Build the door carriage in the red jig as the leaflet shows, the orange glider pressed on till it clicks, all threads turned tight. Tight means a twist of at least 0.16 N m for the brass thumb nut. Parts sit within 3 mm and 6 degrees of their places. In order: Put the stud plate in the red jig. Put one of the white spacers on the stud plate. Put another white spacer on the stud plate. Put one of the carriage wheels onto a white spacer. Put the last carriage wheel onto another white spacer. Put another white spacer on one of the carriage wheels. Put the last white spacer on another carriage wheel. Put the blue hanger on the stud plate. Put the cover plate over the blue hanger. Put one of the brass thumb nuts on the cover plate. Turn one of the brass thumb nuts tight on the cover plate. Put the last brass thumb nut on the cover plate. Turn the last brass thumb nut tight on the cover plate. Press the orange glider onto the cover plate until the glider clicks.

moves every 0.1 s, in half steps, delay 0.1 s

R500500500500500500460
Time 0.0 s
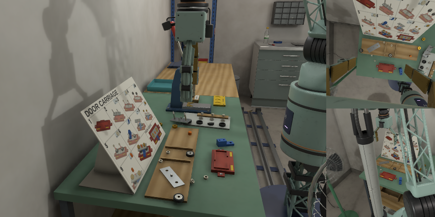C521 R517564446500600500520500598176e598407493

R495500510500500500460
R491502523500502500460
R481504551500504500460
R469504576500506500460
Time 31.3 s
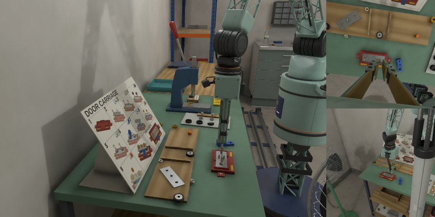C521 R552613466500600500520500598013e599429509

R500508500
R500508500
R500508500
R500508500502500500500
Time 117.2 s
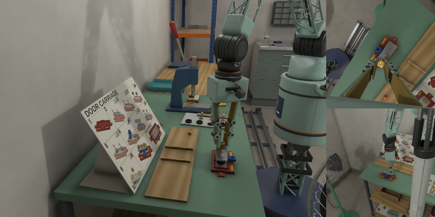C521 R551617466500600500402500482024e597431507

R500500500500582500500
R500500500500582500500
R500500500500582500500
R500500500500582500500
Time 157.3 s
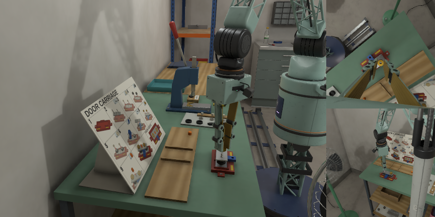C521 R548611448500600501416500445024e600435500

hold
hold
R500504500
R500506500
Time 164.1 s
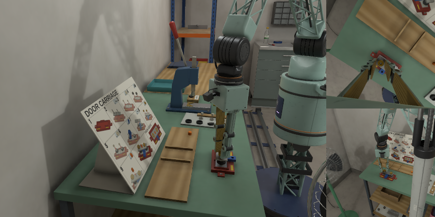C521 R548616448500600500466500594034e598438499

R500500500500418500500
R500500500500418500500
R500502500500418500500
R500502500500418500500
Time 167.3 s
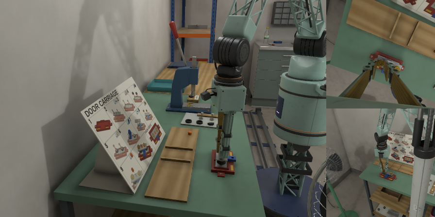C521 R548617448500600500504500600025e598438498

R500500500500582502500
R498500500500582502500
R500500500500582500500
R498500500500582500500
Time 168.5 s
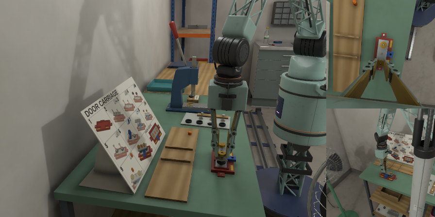C521 R548617448500600500596500472025e598438498

R500500500500534500500
R498500500500510500500
hold
hold
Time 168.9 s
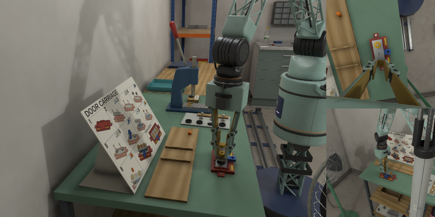C521 R548617448500600500587500450025e598438498

hold
R500500500500466500510
R500500500500432500509
R500500500500418500500
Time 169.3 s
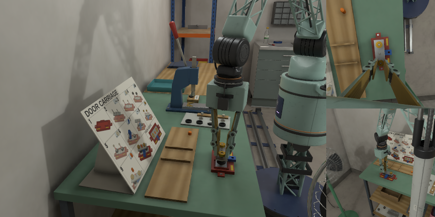C521 R548617448500600500594500465027e598438498

R500500500500416500500
R500500500500416500500
R500500500500418500500
R500500500500418500500
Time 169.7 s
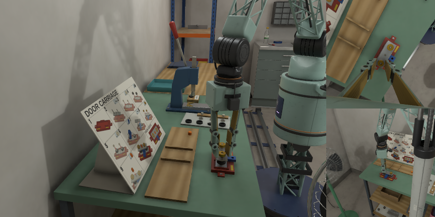C521 R548617448500600500597500525034e598438498

R500500500500418500500
R500500500500418500500
R500500500500418500500
R500500500500420500500
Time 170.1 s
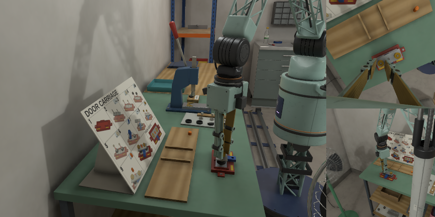C521 R548617448500600500565500576034e598438498

R500500500500420500500
R500500500500418500500
R500500500500418500500
R500500500500418500500
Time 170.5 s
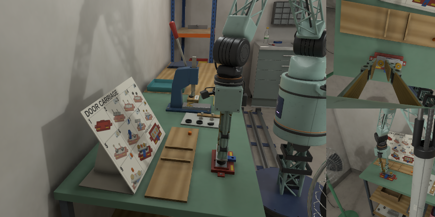C521 R548617448500600500510500600034e598438498

R500500502500418500500
R500500502500418500500
R500500500500418500500
R500500498500418500500
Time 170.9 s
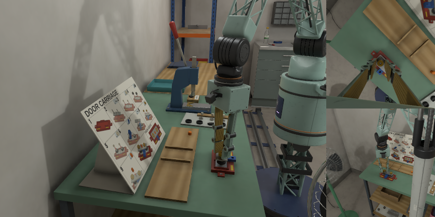C521 R548617448500600500451500587034e598438498

R500500500500418500500
R500500500500420500500
R500500500500420500500
R500500500500418500500
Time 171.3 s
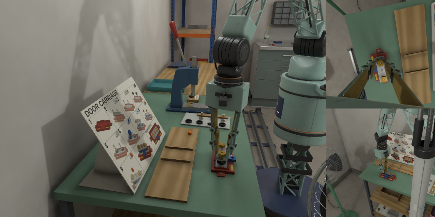C521 R548617448500600500410500544034e598438498

R500500500500418500500
R500500500500418500500
R500500500500418500500
R500500500500418500500
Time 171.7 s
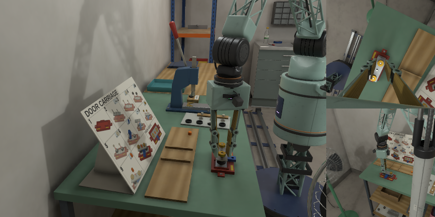C521 R548617448500600500401500485034e598438498

R500500500500418500500
R500500500500418502500
R500500500500418502500
R500498500500438500482
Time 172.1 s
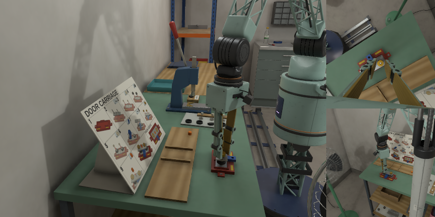C521 R548617448500600500428500431034e598438498

R500500500500500500500
R500500500500556500500
R500500500500580500500
R500500500500584500500
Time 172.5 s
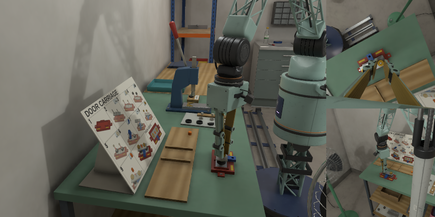C521 R548617448500600500422500437025e598438498

R500500500500584500500
R500500500500582500500
R500500500500582500500
R500500500500582500500
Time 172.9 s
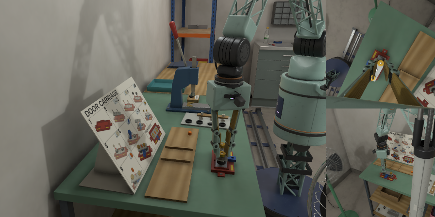C521 R548617448500600500400500493024e598438498

R500500500500582500500
R498500500500582500500
R498500500500582500500
R498500500500582500500
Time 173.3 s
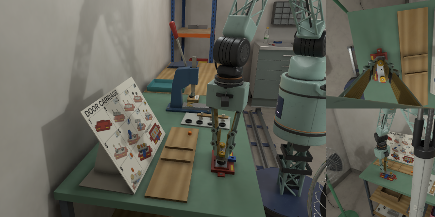C521 R548617448500600500414500552024e598438498

R500500500500580500500
R500500500500582502500
R498500500500582502500
R498500500500582500500
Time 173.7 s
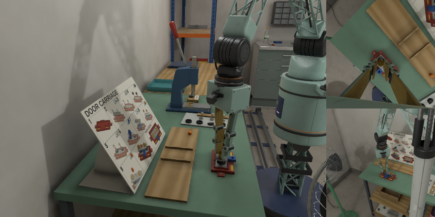C521 R548617448500600500459500591024e598438498

R498500500498582500500
R498500500500582500500
R500500500500582502500
R500500500500582500500
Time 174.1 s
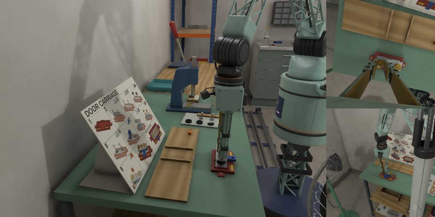C521 R548617448500600500518500598024e598438498

R500500500500582500500
R498500500500582500500
R498500502500582500500
R500500502500582502500
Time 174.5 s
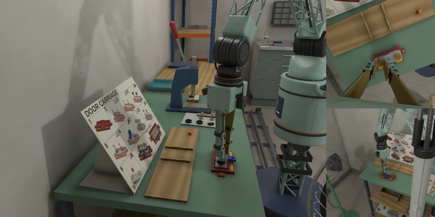C521 R548617448500600500571500570024e598438498

R500500500500582500500
R500500500500580502500
R498500500498582500500
R498500500498582500500
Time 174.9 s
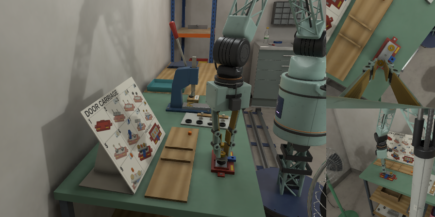C521 R548617448500600501598500518024e598438498

R498500502500582500500
R500500500502582502500
R500500500500566502500
R500500500500534500500
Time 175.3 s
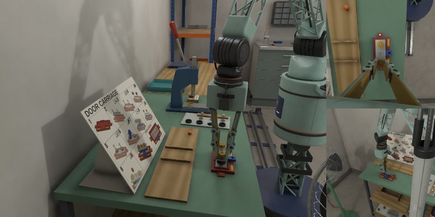C521 R548617448500600500591500459024e598438498

hold
hold
R500500500500466502510
R500500500500432502509
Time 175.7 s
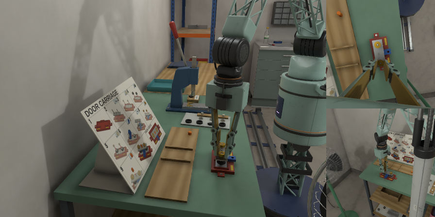C521 R548617448500600500588500453024e598438498

R500500500500418500500
R500500500500418498500
R500500500500420500500
R500500500500418500500
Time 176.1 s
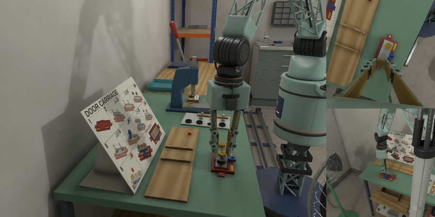C521 R548617448500600500599500511034e598438498

R500500500500418500500
R498500500500418500500
R500500500500418500500
R500500500500420500500
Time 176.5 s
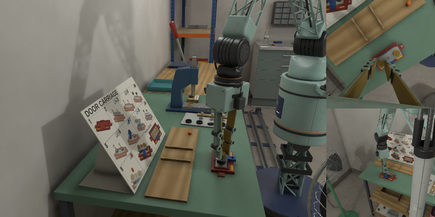C521 R548617448500600500575500566034e598438498

R500500500500420500500
R500500500500418500500
R500500500500418500500
R500500500500418500500
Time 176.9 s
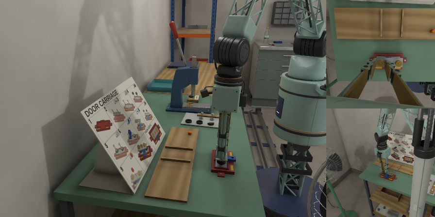C521 R548617448500600500525500597034e598438498

R500500500502418500500
R500500500502420500500
R500500500500420500500
R500500502500418500500
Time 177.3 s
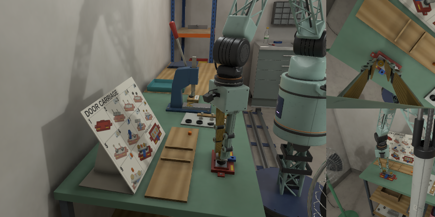C521 R548617448500600500466500594034e598438498

R500500500500418500500
R500500500500418500500
R500500500500418500500
R500498500500420500500
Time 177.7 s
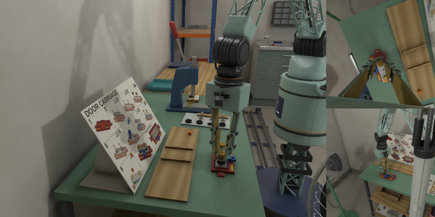C521 R548617448500600500418500557034e598438498

R500500500500420500500
R500500500500418500500
R500500500500418500500
R500500500500418500500
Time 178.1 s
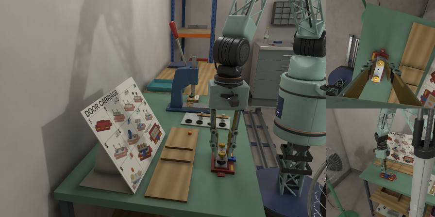C521 R548617448500600500400500501034e598438498

R500500500500418500500
R500500500500418500500
R500500500500418500500
R500500500500420500500
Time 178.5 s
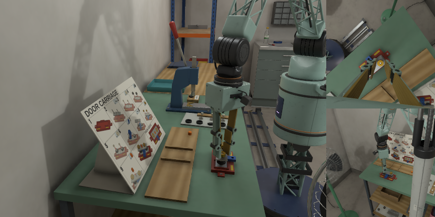C521 R548617448500600500418500443034e598438498

R500500500500440500482
R500500500500498500500
R500500500500554500500
R500500500500580500500
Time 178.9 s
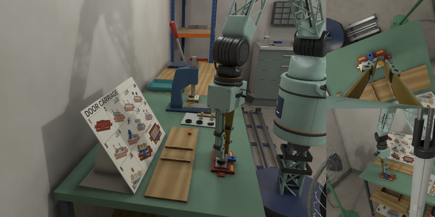C521 R548617448500600500432500427026e598438498

R500500500500584500500
R500500500500584500500
R500500500500582500500
R500500500500582500500
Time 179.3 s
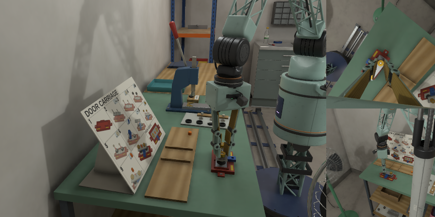C521 R548617448500600500402500479025e598438498

R500500500500582500500
R500500500500582500500
R500500500500582500500
R498500500500582500500
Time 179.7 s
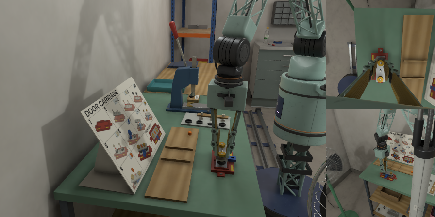C521 R548617448500600500408500539025e598438498

R498500500500582500500
R498500500500582500500
R500500500500582500500
R500500500500582500500
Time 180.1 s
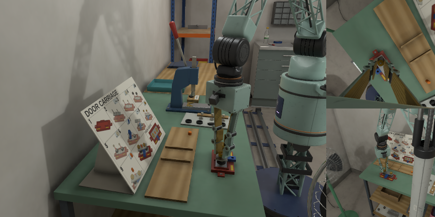C521 R548617448500600500447500585025e598438498

R498500500500582502500
R498500500500582500500
R498500500500582500500
R498500500500582500500
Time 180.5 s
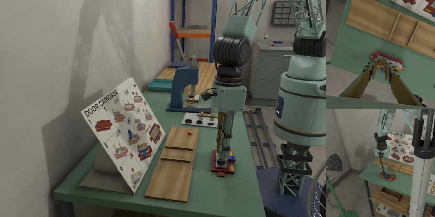C521 R548617448500600500504500600025e598438498

R500500500500582502500
R500500502500582502500
R500500502500582500500
R498500500500580500500
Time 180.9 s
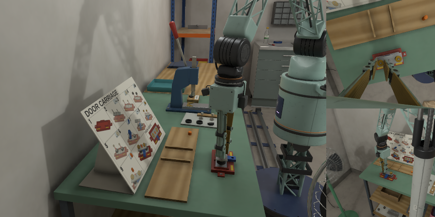C521 R548617448500600500561500579025e598438498

R498500500500582500500
R498500500500582502500
R498500500500582502500
R500500500500582500500
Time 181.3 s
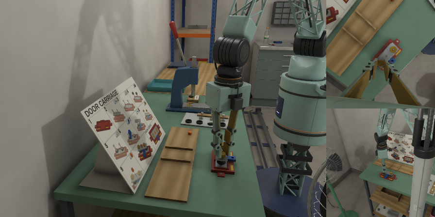C521 R548617448500600501595500531025e598438498

R500500500498582500500
R500500500498582502500
R500500500500582500500
R498500500502566500500
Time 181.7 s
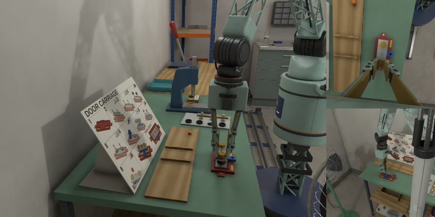C521 R548617448500600500596500471025e598438498

R498500500500534500500
R500500500
hold
hold
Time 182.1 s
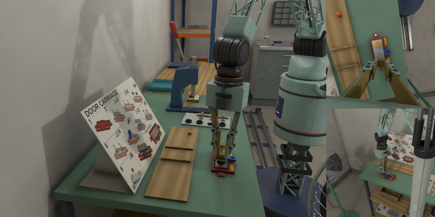C521 R548617448500600500587500450025e598438498

R500500500502466500510
R500500500500434500509
R500500500500418500500
R500500502500418500500
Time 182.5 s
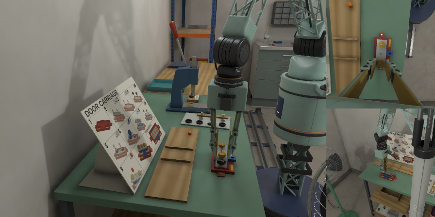C521 R548617448500600500598500479034e598438498

R500500500500418500500
R500500500500418500500
R500500500500418500500
R500500500500418500500
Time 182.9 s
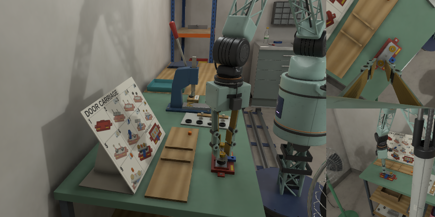C521 R548617448500600500592500539034e598438498

R500500500500418500500
R500500500500418500500
R500500500500418500500
R500500500500418500500
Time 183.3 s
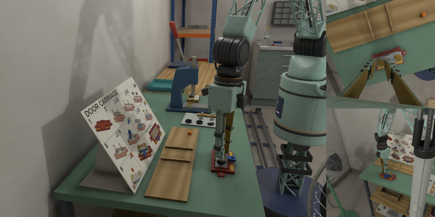C521 R548617448500600500553500585034e598438498

R500500500500418500500
R500500500500420500500
R500500500500420500500
R500500500500418500500
